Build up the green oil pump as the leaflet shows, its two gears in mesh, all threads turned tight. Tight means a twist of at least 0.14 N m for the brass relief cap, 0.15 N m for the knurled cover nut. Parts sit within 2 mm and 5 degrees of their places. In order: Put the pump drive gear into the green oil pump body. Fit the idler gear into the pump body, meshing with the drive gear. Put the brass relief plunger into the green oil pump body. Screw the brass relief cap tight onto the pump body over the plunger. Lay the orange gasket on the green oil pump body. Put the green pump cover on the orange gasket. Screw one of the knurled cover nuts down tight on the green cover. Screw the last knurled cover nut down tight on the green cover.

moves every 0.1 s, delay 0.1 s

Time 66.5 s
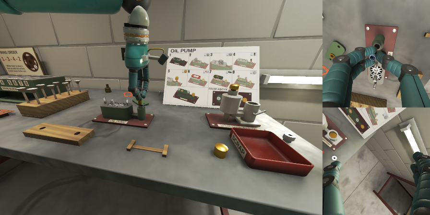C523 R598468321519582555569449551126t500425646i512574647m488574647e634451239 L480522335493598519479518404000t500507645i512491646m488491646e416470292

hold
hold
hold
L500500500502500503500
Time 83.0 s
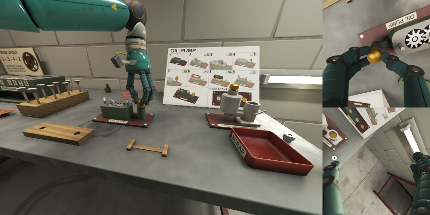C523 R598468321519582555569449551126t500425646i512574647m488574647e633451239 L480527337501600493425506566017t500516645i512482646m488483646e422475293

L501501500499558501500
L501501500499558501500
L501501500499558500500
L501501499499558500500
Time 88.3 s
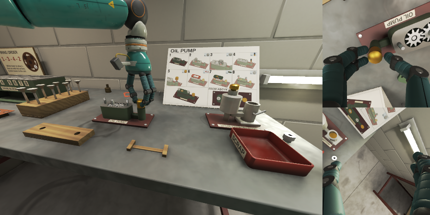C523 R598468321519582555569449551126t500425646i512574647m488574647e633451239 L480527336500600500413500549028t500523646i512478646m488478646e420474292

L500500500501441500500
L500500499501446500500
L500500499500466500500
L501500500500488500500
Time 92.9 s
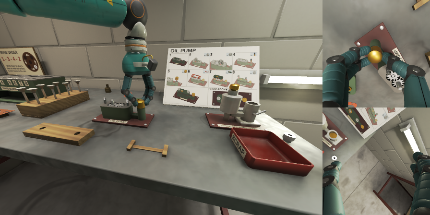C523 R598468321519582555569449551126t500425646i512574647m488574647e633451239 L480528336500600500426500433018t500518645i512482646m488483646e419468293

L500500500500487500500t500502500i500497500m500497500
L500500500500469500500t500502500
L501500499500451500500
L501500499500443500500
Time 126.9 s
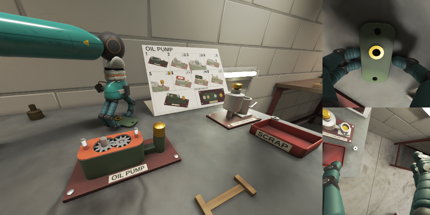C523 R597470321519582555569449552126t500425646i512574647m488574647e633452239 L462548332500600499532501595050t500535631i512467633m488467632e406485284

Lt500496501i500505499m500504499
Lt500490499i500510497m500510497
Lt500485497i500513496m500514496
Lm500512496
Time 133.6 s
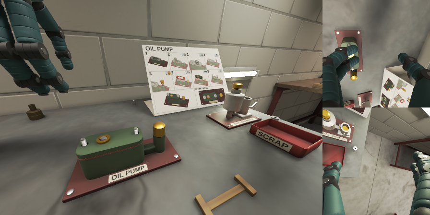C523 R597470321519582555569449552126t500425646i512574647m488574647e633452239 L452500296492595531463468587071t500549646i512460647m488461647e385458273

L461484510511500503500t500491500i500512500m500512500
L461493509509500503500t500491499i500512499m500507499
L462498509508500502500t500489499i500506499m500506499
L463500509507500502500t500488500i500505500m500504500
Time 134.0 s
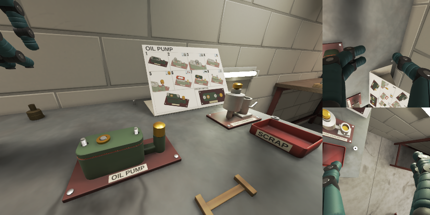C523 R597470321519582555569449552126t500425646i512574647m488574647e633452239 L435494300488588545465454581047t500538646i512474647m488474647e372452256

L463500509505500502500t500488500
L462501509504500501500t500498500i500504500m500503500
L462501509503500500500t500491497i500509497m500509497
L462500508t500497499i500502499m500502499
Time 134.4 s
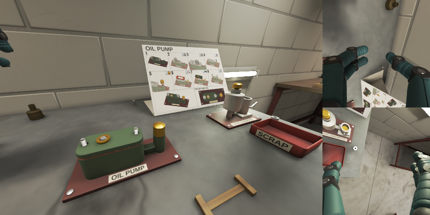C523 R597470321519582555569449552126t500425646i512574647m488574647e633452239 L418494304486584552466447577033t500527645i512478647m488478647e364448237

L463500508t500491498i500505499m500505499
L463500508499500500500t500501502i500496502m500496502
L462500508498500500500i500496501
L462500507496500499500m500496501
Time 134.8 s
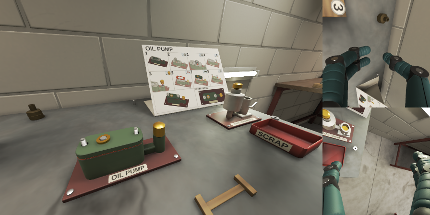C523 R597470321519582555569449552126t500425646i512574647m488574647e633452239 L401494308486585552466447578024t500522645i512481646m488480646e362441221

L462500507495500498500t500501500
L463500508494500498500
L463502508493499498500
L463508507491499498500
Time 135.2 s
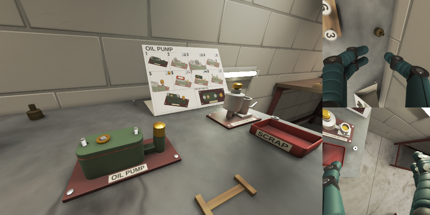C523 R597470321519582555569449552126t500425646i512574647m488574647e633452239 L385494311489589545465454582029t500524645i512478646m488478647e363438216

L462515507490500498500
L463524507488500498500
L463532507487500497500
L463535507486500497500
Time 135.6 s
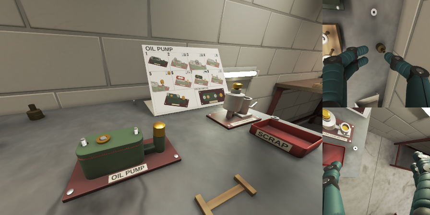C523 R597470321519582555569449552126t500425646i512574647m488574647e633452239 L368502314492595529463470588029t500524645i512478646m488477647e362443221

L463535507485500497500
L466535507485500497500e504527536
L470536506486500497500
L480533504491500499500
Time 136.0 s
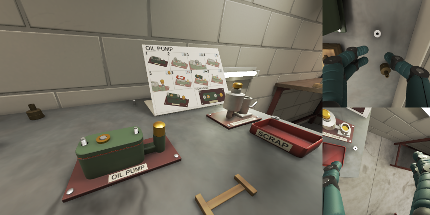C523 R597470321519582555569449552126t500425646i512574647m488574647e633452239 L353518316499600507462493592029t500524645i512478646m488477647e362454236

L489531501495500500500
L495524500
L498515501
L499507500
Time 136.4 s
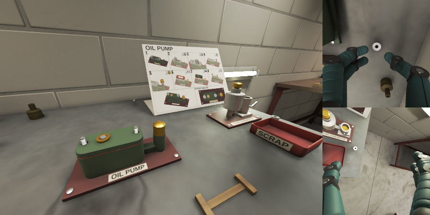C523 R597469321519581555569449552126t500425646i512574647m488574647e633452239 L348530316500600500462500593029t500524645i512478646m488477647e364462244

hold
hold
L500501501
L500504502
L501508502499500500500
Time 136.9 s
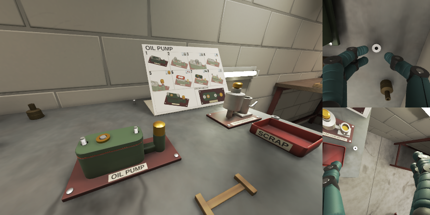C523 R597469321519582555569449552126t500425646i512574647m488574647e633452239 L348531316500600500462500593029t500524645i512478646m488477647e364463244

L501511502
L500513501
L499513500
L500512500
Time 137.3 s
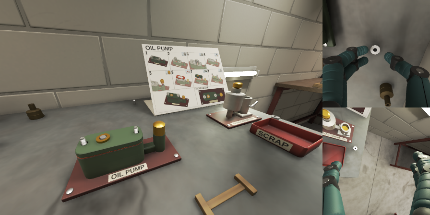C523 R597469321519582555569449552126t500425646i512574647m488574647e633452239 L348535317500600499462500593029t500524645i512478646m488477647e365465246

L500512500
L500510500
L500507500
L500504500
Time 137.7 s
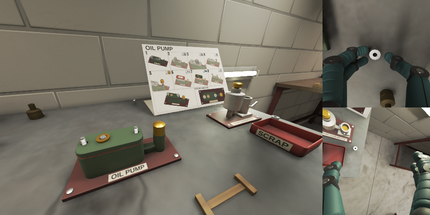C523 R597469321519582555569449552126t500425646i512574647m488574647e633452239 L348540317500600499462500593029t500524645i512478646m488477647e365467246

hold
hold
hold
Lt500495500i500505500m500505500
hold
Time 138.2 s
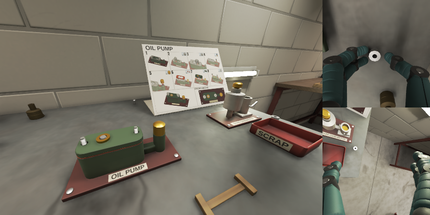C523 R597469321519582555569449552126t500425646i512574647m488574647e633452239 L348541317500600500462500593029t500524645i512478646m488478647e365468247

Lt500495500m500505500
Lt500495500i500505500m500505500
Lt500495500i500505500m500505500
Lt500495500i500505500m500505500
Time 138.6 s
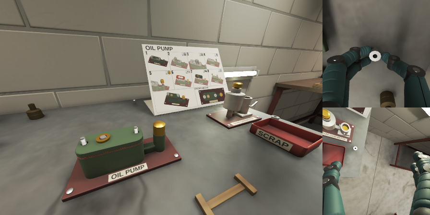C523 R597469321519582555569449552126t500425646i512574647m488574647e633452239 L348541317500600500462500593017t500517645i512483647m488484647e365468247

Lt500501500i500499500m500502500
Lt500492497i500506498m500506498
Lt500484493i500512495m500511495
Lt500481491i500515494m500513494
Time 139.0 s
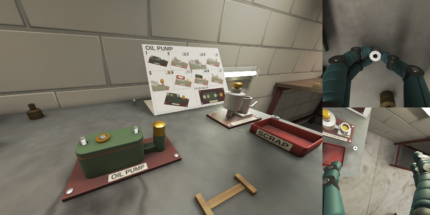C523 R597469321519582555569449552126t500425646i512574647m488574647e633452239 L348541317500600500462500593014t500516645i512484647m488486647e365468246

Lt500486494i500512495m500510496
hold
hold
hold
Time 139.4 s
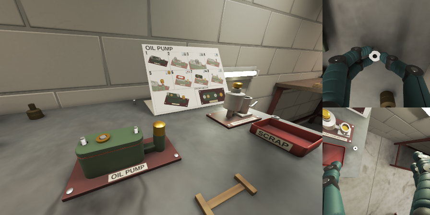C523 R597469321519582555569449552126t500425646i512574647m488574647e633452239 L348541317500600500462500593011t500514645i512485646m488487646e365468246

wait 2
L501499500
hold
L507494499500498500500
L518485497500495500500
L531475494500493500500
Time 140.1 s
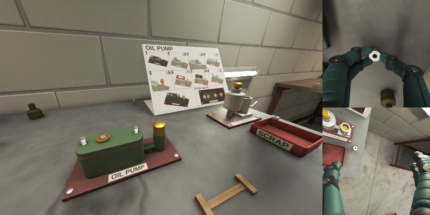C523 R597469321519582555569449552126t500425646i512574647m488574647e633452239 L351540317500600499460500592011t500514645i512485646m488487646e365467246

L543467492500491500500
L549461490500489500500t500486494i500513495m500511496
L551460489500488499500t500484493i500515494m500512495
L552462488500488499500t500482491i500516493m500514494
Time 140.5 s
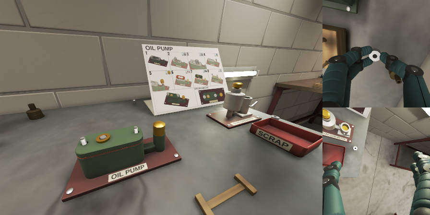C523 R597469321519582555569449552126t500425646i512574647m488574647e633452239 L370525313499600500447500585011t500514645i512485646m488487646e363459240

L552465488500489500500t500481491i500517493
L552473487500489500500
L552484487500489499500t500482491e504495508
L553493487500488499500e505499512
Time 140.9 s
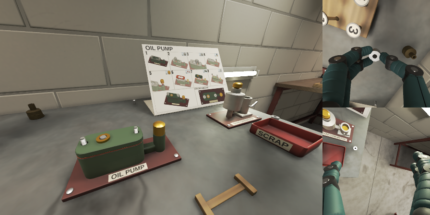C523 R597469321519582555569449552126t500425646i512574647m488574647e633452239 L393511308499600500434499575011t500514645i512485646m488487646e363453239

L553497486500488499500e506502515
L554501484499489499500e508505520
L553499484500489500500
L553500484500488500500
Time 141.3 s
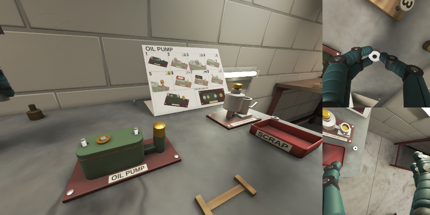C523 R597470321519582555569449552126t500425646i512574647m488574647e633452239 L416511301500600500422500562010t500514644i512485646m488487646e366454245

L554499483500488499500
L554501482500488499500
L553503482500488500500
L552509482500489500500
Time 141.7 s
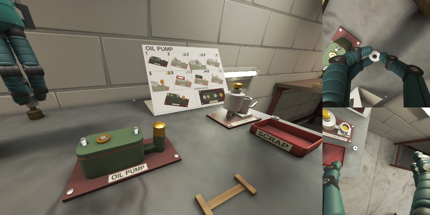C523 R597470321519582555569449552126t500425646i512574647m488574647e633452239 L440511294500600500412500548010t500514644i512485646m488487646e373458258

L551518482500489499500
L543522484500491499500e530515529
L529518489500494499500e521511518
L516512494500496499500
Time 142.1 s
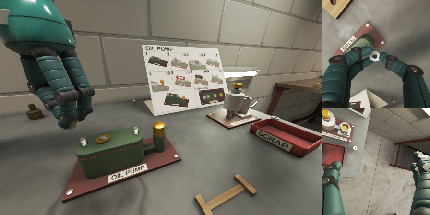C523 R597470321519582555569449552126t500425646i512574647m488574647e633452239 L460519287500600500406500535010t500514644i512485646m488487646e386464274

L506506497
hold
hold
L499499501498496499500
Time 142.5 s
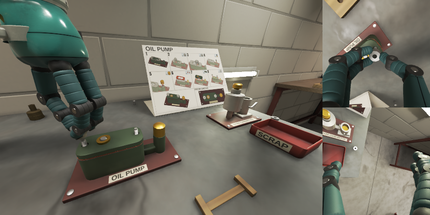C523 R597470321519582555569449552126t500425646i512574647m488574647e633452239 L463521286500600500405500532010t500514644i512485646m488487646e389467276

L499500502497492498500
L499502502497490498500
L500504502497491498500
L500506501498495499500
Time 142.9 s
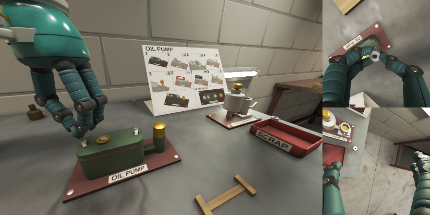C523 R597470321519582555569449552126t500425646i512574647m488574647e633452239 L463522286503600496402504521010t500514644i512485646m488487646e388467275

L500508501
L500507500
L500506499500500500500
hold
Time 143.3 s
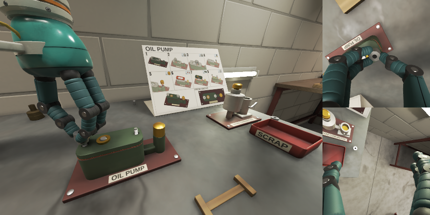C523 R597470321519582555569449552126t500425646i512574647m488574647e633452239 L463525286504600495402505518010t500513644i512486646m488487646e388469275

L500501502
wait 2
L500501502500507500500t500484493i500516494m500513495
L500501502500518500500t500486494i500515494m500512495
L501501503500535500500t500487494i500514494
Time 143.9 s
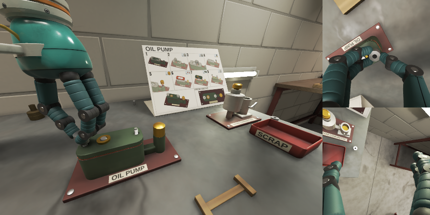C523 R597470321519581555569449552126t500425646i512574647m488574647e633452239 L463525286504600495403505522010t500513644i512485646m488487646e388470275

L502501503500550500500t500487495m500511496
L502501502500556500500i500513495m500510496
L502500501500558500500t500488495e508497506
L502500501500559501500
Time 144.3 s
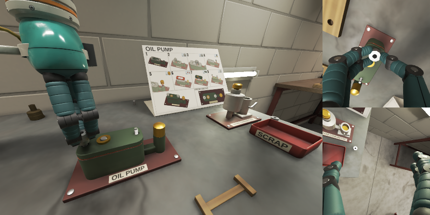C523 R597470321519581555569449552126t500425646i512574647m488574647e633452239 L463525286500600494437505577010t500514645i512485646m488487646e390470277

L502501500500559501500
L502501500500558500500m500509497
L501500499500558500500
L501500499500559500500
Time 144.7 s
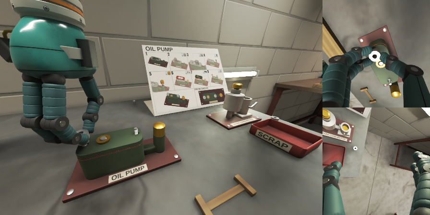C523 R597470321519581555569449552126t500425646i512574647m488574647e633452239 L464525286495600496518505598011t500514645i512485646m488487646e393470279

L500501499499559500500
L500500499500558500500e498496499
L499500498500558500500
L498501499500558501500
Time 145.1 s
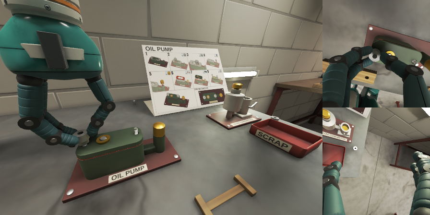C523 R597470321519582555569449552126t500425646i512574647m488574647e633452239 L464525286495600501587504548011t500514645i512486646m488487646e393469279

L498500499500558501500
L498500499499557500500
L497501500499557500500
L497500500500558500500e490495493
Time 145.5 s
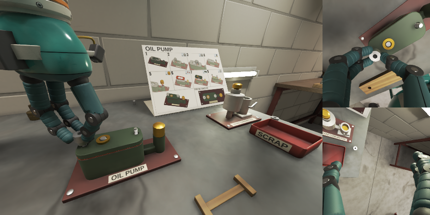C523 R597470321519582555569449552126t500425646i512574647m488574647e633452239 L464525285497600505593504464011t500514645i512486646m488487646e391469278

L497500500500558500500
L497500501500558501500
L497500501500558501500
L497500502499558500500
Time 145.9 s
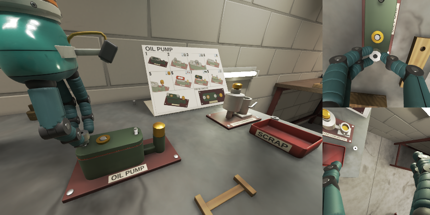C523 R597470321519582555569449552126t500425646i512574647m488574647e633452239 L463525285503600506532505405011t500515645i512486646m488488646e388467275

L497500503499558500500
L497500503500557500500e497496497
L498500503500557500500
L498500503500558500500
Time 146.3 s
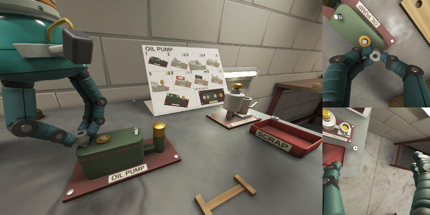C523 R597470321519582555569449552126t500425646i512574647m488574647e633452239 L463525285506600502448505415011t500515645i512486646m488488646e386467273

L499500504500553500500
L499500503500533501500
hold
hold
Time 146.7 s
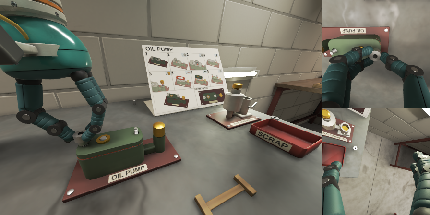C523 R597470321519581555569449552126t500425646i512574647m488574647e633452239 L463525286506600497405505470011t500514645i512486646m488488646e386467274

L499500502500500500500
hold
hold
L499500502500498500500t500490496i500509496m500506497
